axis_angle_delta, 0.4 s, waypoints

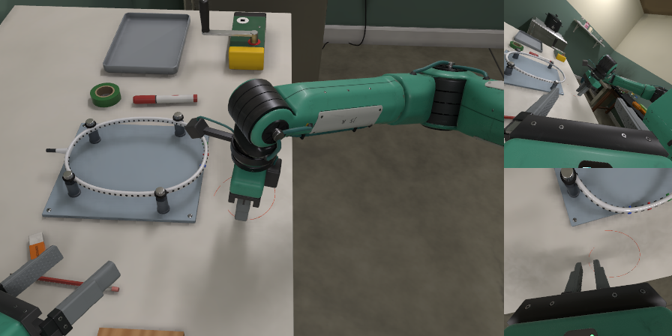R 582 -43 817, 12 5 -99, 54 -84 2, 22. L 586 242 965, 11 -99 -7, -89 -13 44, 110. Camera 219 363 1467, 45 -53 -72, -76 -65 0

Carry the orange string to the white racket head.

right position: 0.1 -0.2 -2.7; rotation: -0.36 0.93 0.00 7.5
left position: 0.0 0.0 0.0; rotation: 0.63 -0.76 -0.14 0.1
